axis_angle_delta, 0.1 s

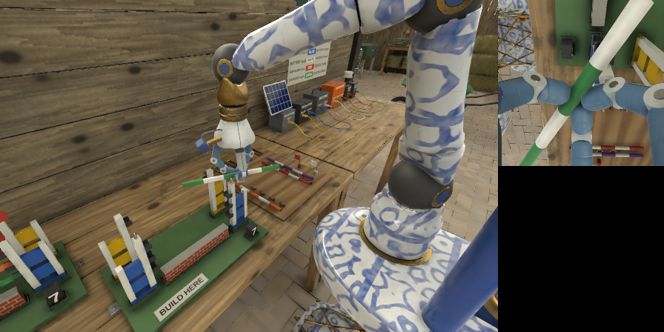R 395 216 1082, 0 -1 -100, 89 -45 0, 7, tips 0 -18 133, 7 5 133, -7 5 133. Base. Camera 37 543 1407, 59 -61 -53, -72 -69 0

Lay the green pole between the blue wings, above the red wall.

position: -0.4 3.7 -2.3; rotation: 0.05 0.00 1.00 9.0; gripper: 0.0; thumb: 0.0 0.5 -0.3; index: -0.4 -0.3 -0.3; middle: 0.4 -0.3 -0.3
base: 0.0 0.0 0.0
